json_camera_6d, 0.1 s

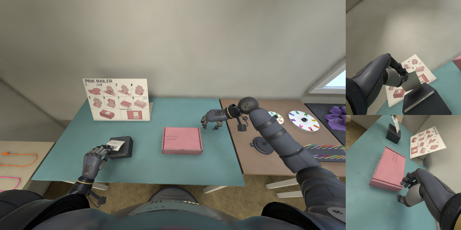R 204 70 637, 0 62 79, -96 -22 17, 30, tips 15 25 124, 21 69 125, 4 69 125, -12 70 122, -27 72 109. L -308 169 567, 21 -38 90, -11 90 41, 0, tips 15 -40 124, 21 -50 126, 4 -52 125, -13 -46 121, -28 -49 109. Base. Head 2 52. Camera 1509, 0 -62 -79
{"right": {"position": [0.204, 0.070, 0.637], "rotation": [-0.277, 0.755, -0.594, -0.961, -0.218, 0.171], "gripper": 0.030, "thumb": [0.015, 0.025, 0.124], "index": [0.021, 0.069, 0.125], "middle": [0.004, 0.069, 0.125], "ring": [-0.012, 0.070, 0.122], "little": [-0.027, 0.072, 0.109]}, "left": {"position": [-0.308, 0.169, 0.567], "rotation": [0.971, 0.187, -0.147, -0.112, 0.905, 0.411], "gripper": 0.000, "thumb": [0.015, -0.040, 0.124], "index": [0.021, -0.050, 0.126], "middle": [0.004, -0.052, 0.125], "ring": [-0.013, -0.046, 0.121], "little": [-0.028, -0.049, 0.109]}, "base": [0.000, 0.000, 0.000], "head": [0.034, 0.906]}

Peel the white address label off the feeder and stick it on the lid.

{"right": {"position": [0.204, 0.070, 0.636], "rotation": [-0.277, 0.755, -0.594, -0.961, -0.218, 0.171], "gripper": 0.030, "thumb": [0.015, 0.024, 0.124], "index": [0.021, 0.070, 0.125], "middle": [0.004, 0.070, 0.125], "ring": [-0.012, 0.069, 0.122], "little": [-0.027, 0.072, 0.109]}, "left": {"position": [-0.309, 0.152, 0.549], "rotation": [0.972, 0.185, -0.146, -0.111, 0.905, 0.411], "gripper": 0.000, "thumb": [0.016, -0.050, 0.120], "index": [0.020, -0.042, 0.123], "middle": [0.004, -0.049, 0.123], "ring": [-0.013, -0.046, 0.121], "little": [-0.028, -0.049, 0.109]}, "base": [0.000, 0.000, 0.000], "head": [0.032, 0.906]}
